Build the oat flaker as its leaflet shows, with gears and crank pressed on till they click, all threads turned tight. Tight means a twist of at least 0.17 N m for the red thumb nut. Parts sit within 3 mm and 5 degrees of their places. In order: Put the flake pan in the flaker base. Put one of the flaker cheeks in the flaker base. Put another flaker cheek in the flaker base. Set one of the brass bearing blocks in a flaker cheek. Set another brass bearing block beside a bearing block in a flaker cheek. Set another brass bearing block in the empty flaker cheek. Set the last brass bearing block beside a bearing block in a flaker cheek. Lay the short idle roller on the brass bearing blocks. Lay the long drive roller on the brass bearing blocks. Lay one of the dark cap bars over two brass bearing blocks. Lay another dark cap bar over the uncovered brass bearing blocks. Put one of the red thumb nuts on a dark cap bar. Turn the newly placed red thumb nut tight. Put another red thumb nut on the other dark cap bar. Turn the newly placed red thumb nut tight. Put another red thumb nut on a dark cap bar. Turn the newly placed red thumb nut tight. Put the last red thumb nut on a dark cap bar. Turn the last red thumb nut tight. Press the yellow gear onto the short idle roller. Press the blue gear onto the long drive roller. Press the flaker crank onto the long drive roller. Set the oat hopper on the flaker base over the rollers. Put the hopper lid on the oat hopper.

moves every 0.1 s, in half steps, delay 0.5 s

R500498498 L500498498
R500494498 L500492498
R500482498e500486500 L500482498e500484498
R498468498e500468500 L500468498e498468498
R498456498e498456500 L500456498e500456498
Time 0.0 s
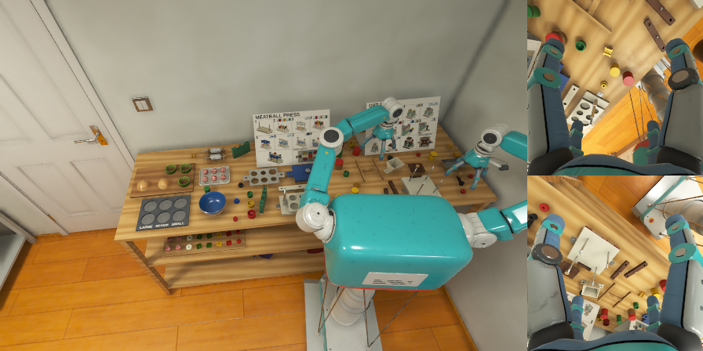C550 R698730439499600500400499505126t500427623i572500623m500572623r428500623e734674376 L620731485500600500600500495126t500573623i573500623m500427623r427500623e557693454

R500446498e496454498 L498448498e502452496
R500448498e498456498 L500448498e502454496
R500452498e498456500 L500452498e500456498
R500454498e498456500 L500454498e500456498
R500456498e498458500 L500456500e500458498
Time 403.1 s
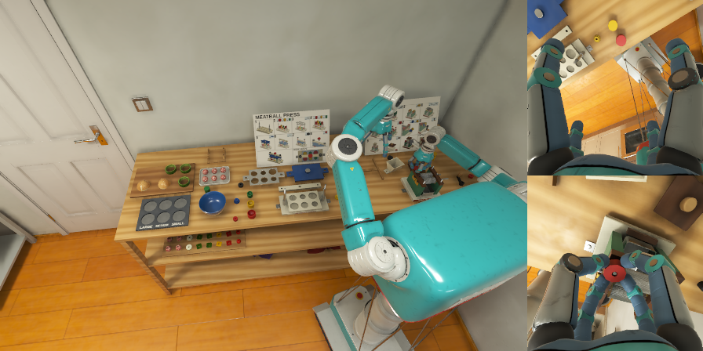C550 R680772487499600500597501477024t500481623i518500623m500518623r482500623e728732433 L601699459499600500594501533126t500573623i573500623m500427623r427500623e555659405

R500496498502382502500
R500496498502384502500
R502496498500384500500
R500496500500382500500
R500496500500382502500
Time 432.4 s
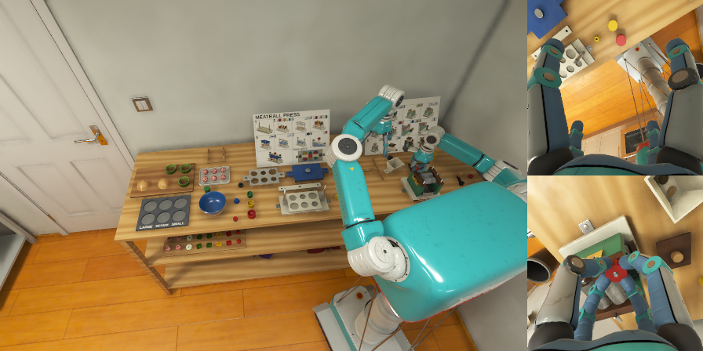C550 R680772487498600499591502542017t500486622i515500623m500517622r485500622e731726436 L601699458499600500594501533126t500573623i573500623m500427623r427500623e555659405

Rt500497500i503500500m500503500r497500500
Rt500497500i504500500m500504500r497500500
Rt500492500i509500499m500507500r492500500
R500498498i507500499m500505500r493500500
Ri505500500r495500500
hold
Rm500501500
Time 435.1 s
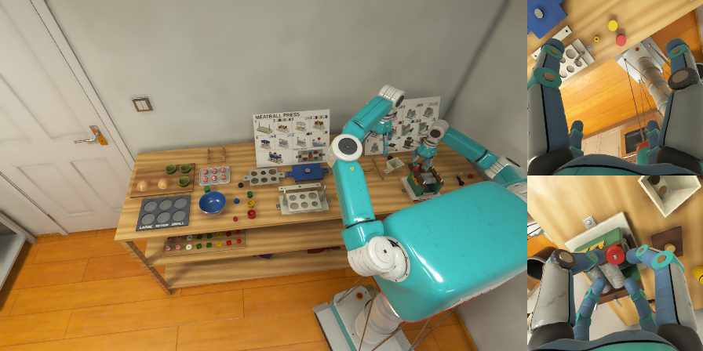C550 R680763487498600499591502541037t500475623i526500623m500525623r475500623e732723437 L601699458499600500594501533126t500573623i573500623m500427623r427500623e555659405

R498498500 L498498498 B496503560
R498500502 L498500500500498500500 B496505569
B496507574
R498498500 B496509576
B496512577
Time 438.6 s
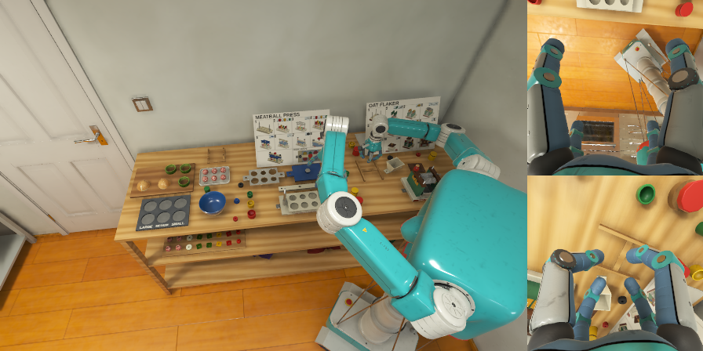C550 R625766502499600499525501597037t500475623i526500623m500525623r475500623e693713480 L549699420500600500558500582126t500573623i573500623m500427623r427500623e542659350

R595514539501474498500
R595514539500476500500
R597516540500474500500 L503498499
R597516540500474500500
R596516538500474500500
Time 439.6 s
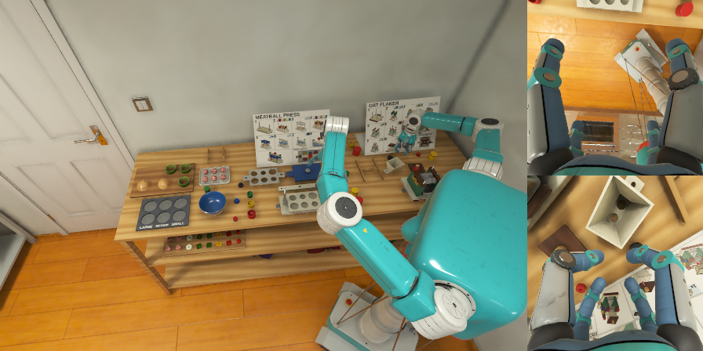C550 R677776524499600499477501597037t500475623i526500623m500525623r475500623e720700471 L549699420500600500557500582126t500573623i573500623m500427623r427500623e542659350

R562524525500482500500
R544526516500488500500
R523522509501492498500
R508514502
R503506499
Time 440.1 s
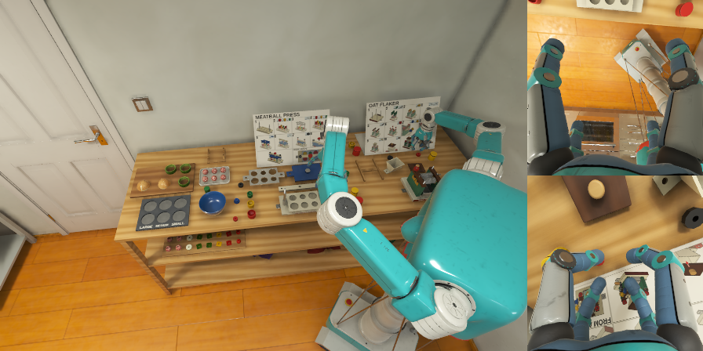C550 R702781535500600500454500589037t500475623i526500623m500525623r475500623e722703469 L549699420500600500557500582126t500573623i573500623m500427623r427500623e542659350

hold
hold
hold
hold
R502508501
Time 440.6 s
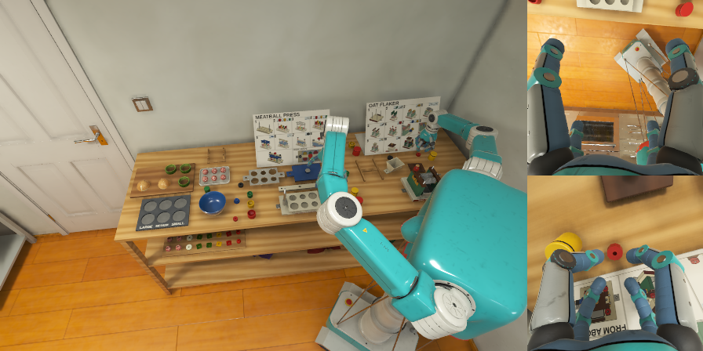C550 R710787538500600500447500585037t500475623i526500623m500525623r475500623e719709470 L549699420500600500557500582126t500573623i573500623m500427623r427500623e542659350

R501520503
R501534503
R501540503
R499538502
R500532500500500500500
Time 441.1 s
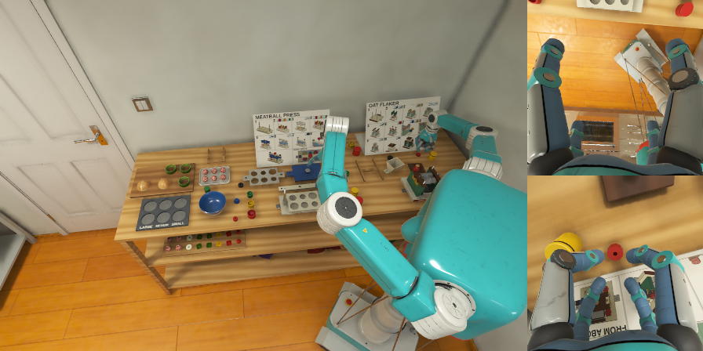C550 R710787538500600500447500585037t500475623i526500623m500525623r475500623e719709470 L549699420500600500557500582126t500573623i573500623m500427623r427500623e542659350

R501522498
R501512498
R501504498
hold
hold
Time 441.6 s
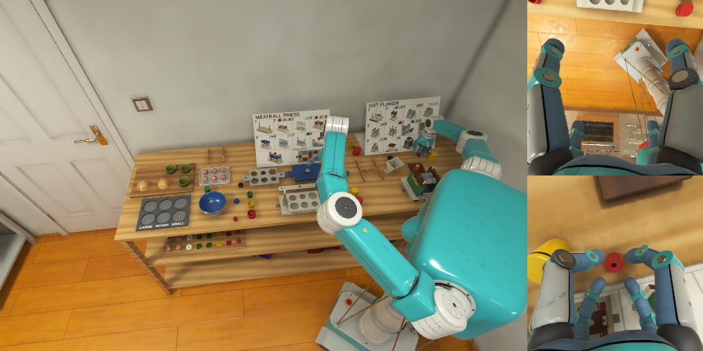C550 R710797539500600500447500585037t500475623i526500623m500525623r475500623e713716471 L549699420500600500557500582126t500573623i573500623m500427623r427500623e542659350

Rt500504500i495500500m500496500r505500500
hold
Ri495500500m500496501
Rt500504501i495500500m500496501r505500500
Ri495500500m500496500r505500500
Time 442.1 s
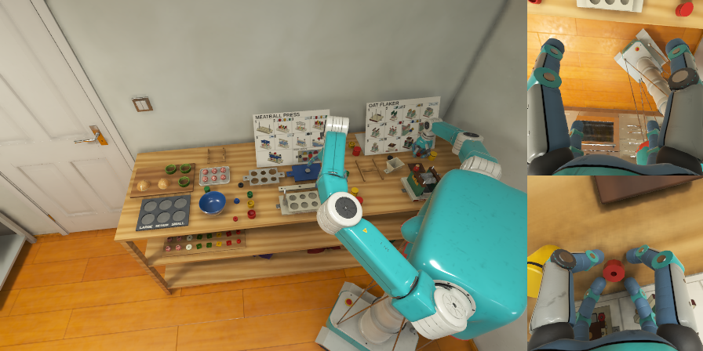C550 R710800539500600500447500585037t500475623i526500623m500525623r475500623e710718472 L549699420500600500557500582126t500573623i573500623m500427623r427500623e542659350

Rt500504500i495500500m500495500r505500500
Rt500505500i495500500m500494500r505500500
Rt500506500i497500500m500495500r503500500
Rt500501500i500500499m500494500r500500499
Rt500506497i490500495m500491495r510500495
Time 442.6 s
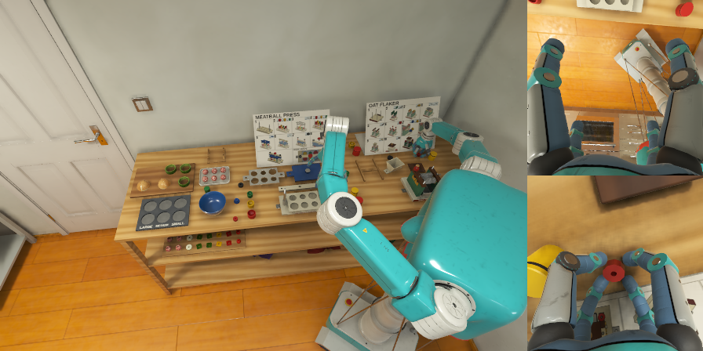C550 R710799539500600500447500585028t500479623i520500623m500521623r480500623e710718472 L549699420500600500557500582126t500573623i573500623m500427623r427500623e542659350

Rt500512492i480500489m500482489r519500489
Rt500518490i474500485m500476484r525500485
Rt500517490
Rt500516491i476500486
Rm500478486
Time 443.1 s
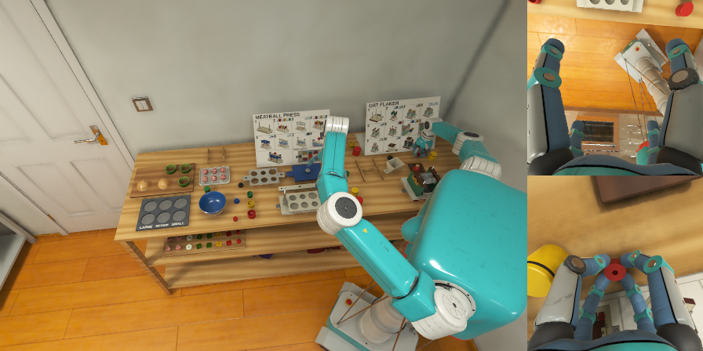C550 R710799539500600500447500585021t500483624i518500624m500516624r483500624e710718472 L549699420500600500557500582126t500573623i573500623m500427623r427500623e542659350

hold
hold
R502488501
R500478500
R491466495500498500500
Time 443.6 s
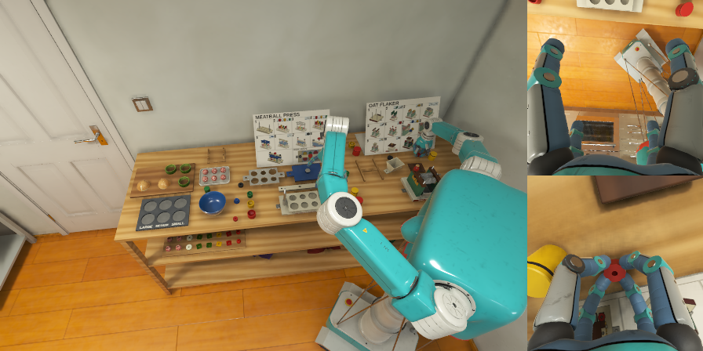C550 R710799539500600500447500585018t500484623i516500623m500515623r485500622e710718472 L549699420500600500557500582126t500573623i573500623m500427623r427500623e542659350

R478460490500494500500
R458456480500488500500
R440458472499484502500
R425460466499480502500
R417464463500478500500e513464501
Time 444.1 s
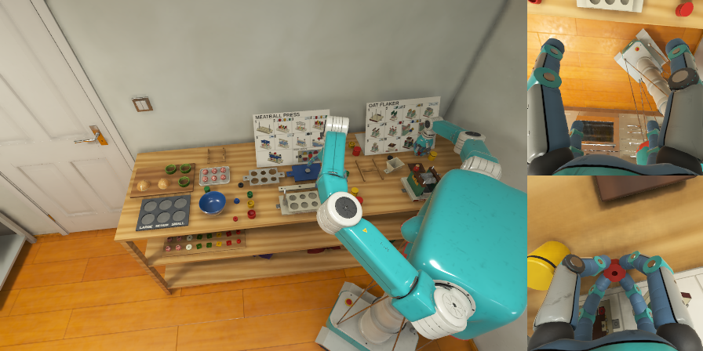C550 R710797539500600500447500585018t500484623i516500623m500515622r485500622e711717471 L549699420500600500557500582126t500573623i573500623m500427623r427500623e542659350

R414466461500478500500
R412466460500478500500
R414466461499478502500
R415466460499478502500
R415466460500478500500
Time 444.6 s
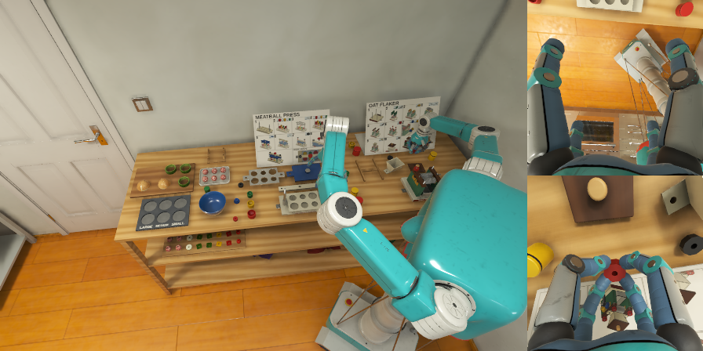C550 R694786532500600500435500576018t500484623i516500623m500515622r485500622e720708469 L549699420500600500557500582126t500573623i573500623m500427623r427500623e542659350

R414464461500478500500r523499487
R414464461499478502500
R415466460499478502500
R415466460500476500500
R415466460500476500500
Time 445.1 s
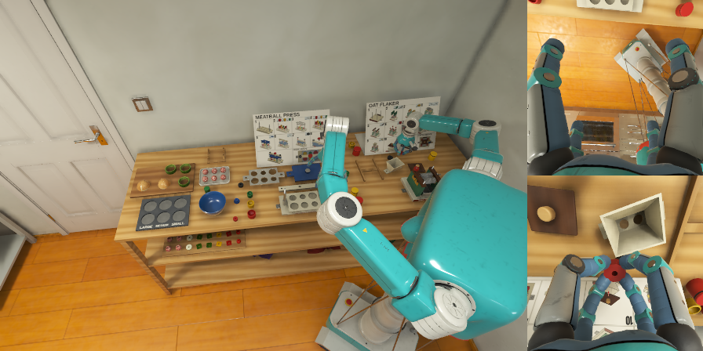C550 R670777521500600500421500561018t500484623i516500623m500515622r485500622e719702471 L549699420500600500557500582126t500573623i573500623m500427623r427500623e542659350

R413466459499478502500
R412466460499478502500
R415466460499478502500
R416466461500478500500
R423468462500480500500
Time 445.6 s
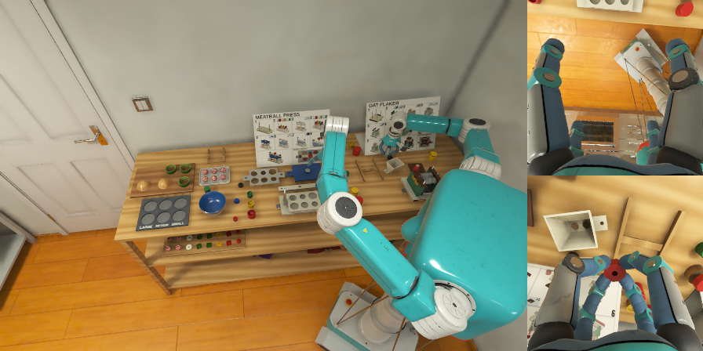C550 R647768510500600500409500542018t500484623i516500623m500515622r485500623e711704476 L549699420500600500557500582126t500573623i573500623m500427623r427500623e542659350

R431472467500482500500
R451480476500488500500
R470486485500492500500
R487492490t500517490i477499486r523499486
Ri477499486r523499486
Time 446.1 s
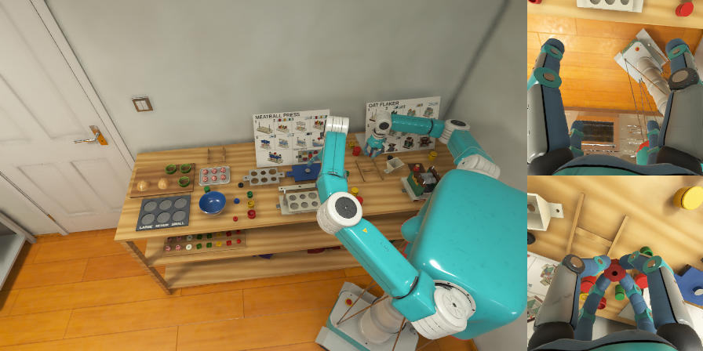C550 R623760500500600500403500522018t500484623i516500623m500515622r485500623e695709481 L549699420500600500557500582126t500573623i573500623m500427623r427500623e542659350

Ri477499487r523499487
Ri477499487r523499487
Ri477499487r523499487
Ri477499486r523499486 B500500493
Ri477499486r523499486 B500500481
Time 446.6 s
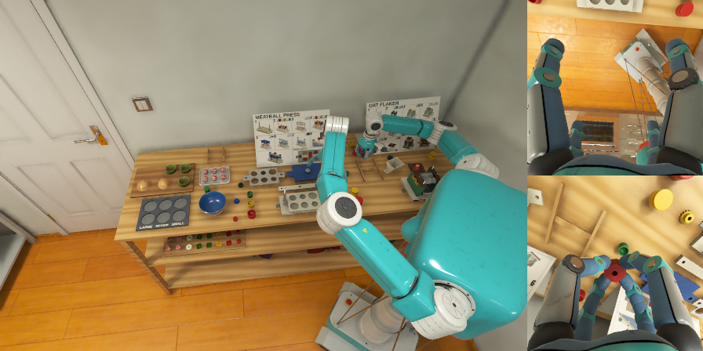C550 R613756495500600500401500514018t500484623i516500623m500515622r485500622e684711483 L549699420500600500557500582126t500573623i573500623m500427623r427500623e542659350

Ri477499486r523499486 L503496499 B500500467
R505496498i477499486r523499486 L506496501 B500499455
R504496500i477499486r523499486 B500497446
R502498501i477499486r523499486 B500495438
Ri477499486r523499486 B501494431
R502498501i477499487r523499487 B501492427
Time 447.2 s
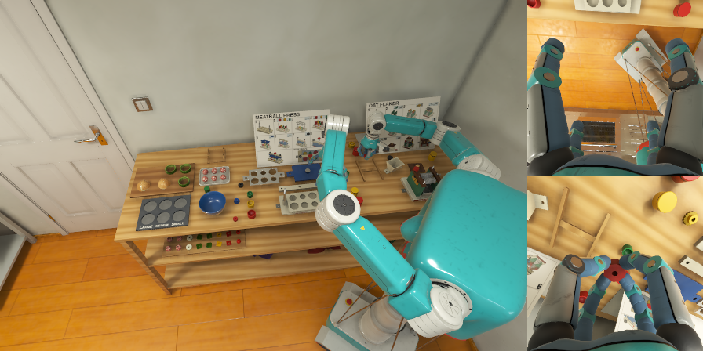C550 R618756496500600500402500517018t500484623i516500623m500515622r485500623e687711482 L551699423500600500560500580126t500573623i573500623m500427623r427500623e542659352

Ri477499487r523499487 L502498501 B500489429
Ri477499486r523499486 B500486432
Ri477499486r523499486 B500484435
Ri477498486r523498486 B499481443
Ri477498486r523498486 L500498500 B499479452
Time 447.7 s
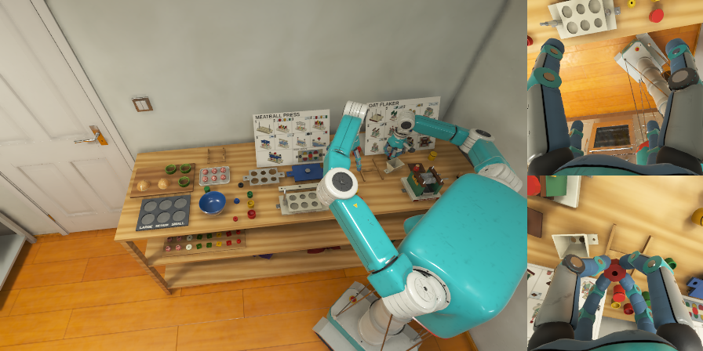C550 R651756495500600500408500540018t500484623i516500623m500515622r485500623e713711467 L569699439500600500577500564126t500573623i573500623m500427623r427500623e544659371

Ri477498486r523498486 B499477459
Ri477498486r523498486 B498475472
R498498502i477498486r523498486 L498498500 B497474485
Ri477498486r523498486
Ri477498486r523498486
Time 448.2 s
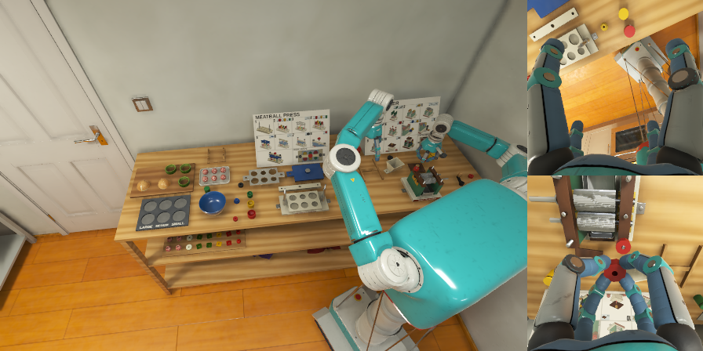C550 R686756487500600500421500561018t500484623i516500623m500515622r485500623e739711443 L592699454499600500591501542126t500573623i573500623m500427623r427500623e551659394

Ri477498487r523498487 L502496496
R500498500i477498487r523498487
R498498500i477498486r523498486
Ri477498486r523498486
Ri477498486r523498486
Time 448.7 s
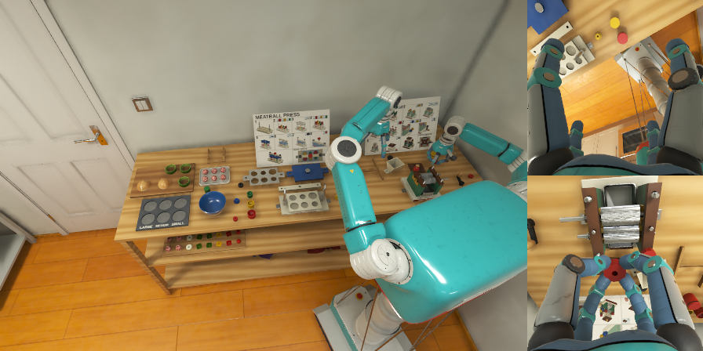C550 R695756484500600500426500567018t500484623i516500623m500515622r485500623e746711433 L599699457500600500593500536126t500573623i573500623m500427623r427500623e554659403

Ri477498486r523498486
Ri477498486r523498486
Ri477498486r523498486
R500494498i477498486r523498486 B500500500
R500486498i477498486r523498486
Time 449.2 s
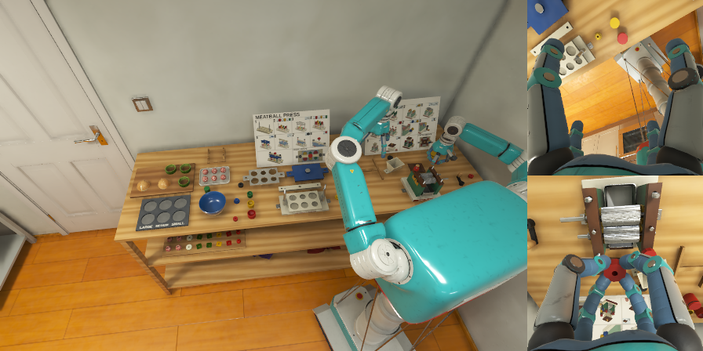C550 R695756484500600500426500567018t500484623i516500623m500515622r485500623e746711433 L599699457500600500593500536126t500573623i573500623m500427623r427500623e554659403

R498478502500496500500i477498487r523498487
R506472496500488500500i477498487r523498487 L504496496
R510468493500476500500i477498487r523498487 L507494491
R504478500500458502500i477498486r523498486 L502496496
R501492508500444502500i477498486r523498486 L494500502
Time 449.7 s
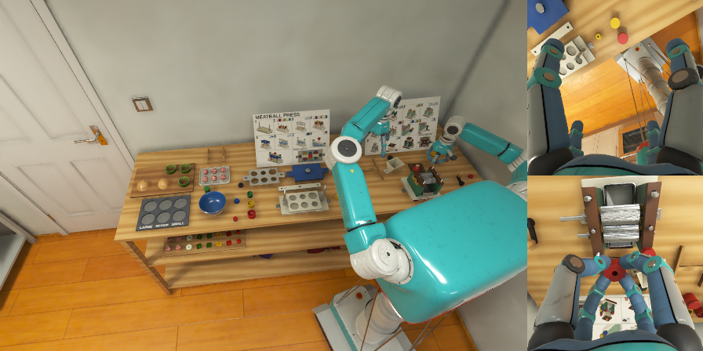C550 R694755485500600500425500567018t500484623i516500623m500515622r485500623e746711434 L598699458499600500593500536126t500573623i573500623m500427623r427500623e554659403

R503502508500434500500i477498487r523498487
R508506503500428500500i477498487r523498487
R510508501500426500500i477498487r523498487
R508508501500426500500i477498487r523498487
R506508506500424500500i477498487r523498487
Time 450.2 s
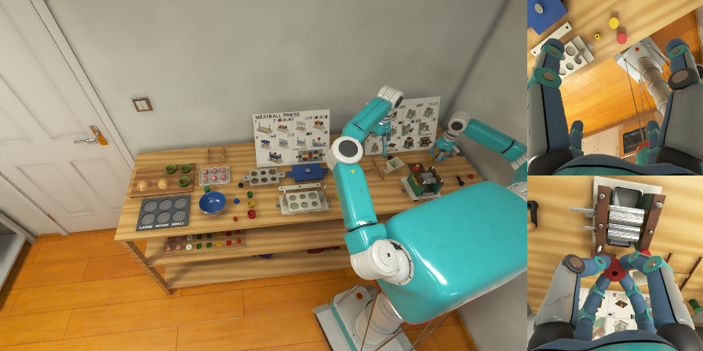C550 R696750484500600500412500547018t500484623i516500623m500515622r485500623e747708434 L599699457499600500594500535126t500573623i573500623m500427623r427500623e554659403

R506510506500424500500i477498487r523498487
R506508504502426500500i477498487r523498487
R506508504502426500500i477498486r523498486
R508508503500426500500i477498486r523498486
R508508503500426500500i477498487r523498487
